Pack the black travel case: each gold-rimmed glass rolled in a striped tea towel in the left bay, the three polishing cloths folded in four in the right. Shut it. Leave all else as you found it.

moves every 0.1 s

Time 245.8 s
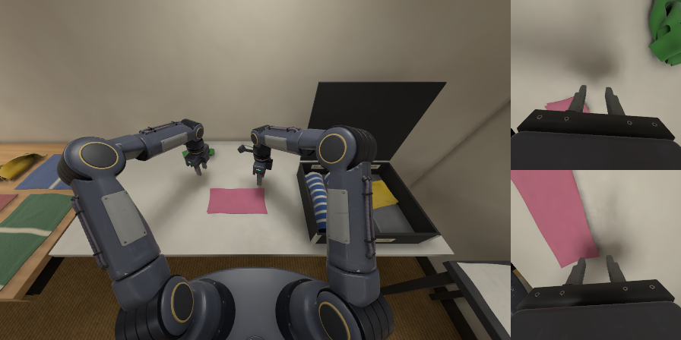C549 R506656370499599489524511596039e548562318 L438654382494600501536501593036e414568313 E500549

R505491489502515499500 L476490510506516503500
R506491489502516499504 L476490510506516502500e486501492
R506492489501515499500 L476490510506515502500
R506492490501515499503 L476490511506516502504
R506492490502515499500 L477490511506516502500
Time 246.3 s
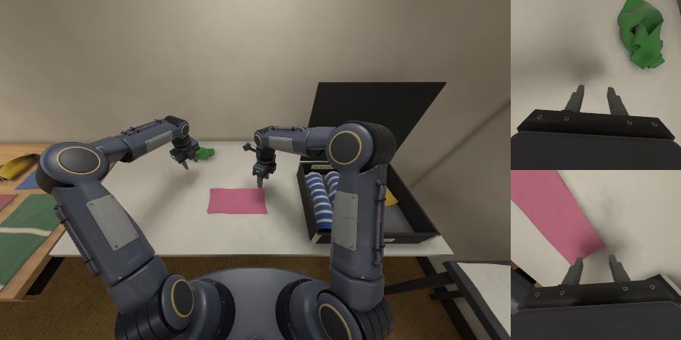C549 R509653364498600493550507586049e549555311 L425649389492599514561494579044e407567308 E500549

R506492489502515499503 L477489511507516502500
R506492489502515499500 L477489511507516502500
R507491489502515499503 L476489511506516502504
R506491489501515499500 L477490511506516502500
R506492489501515499504 L477490511506516503500
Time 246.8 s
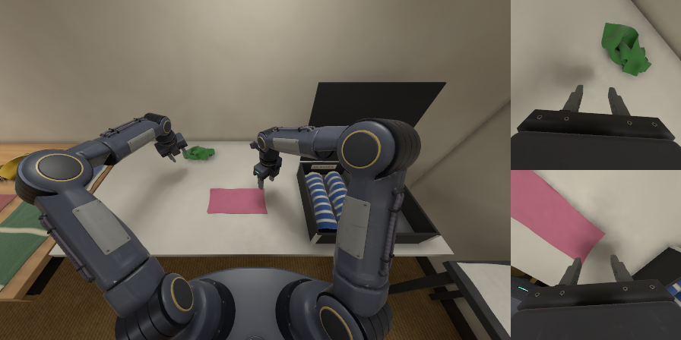C549 R512648359499600497574503567055e550549304 L411643396495596529584488553048e401569303 E500549

R506492490502515499500 L478490510506516503500
R506493491502513499500 L480490509506514502503e487510495
R504494493501509499500 L486492506504510501500
R503497495500506499500 L491495504503507501500
hold
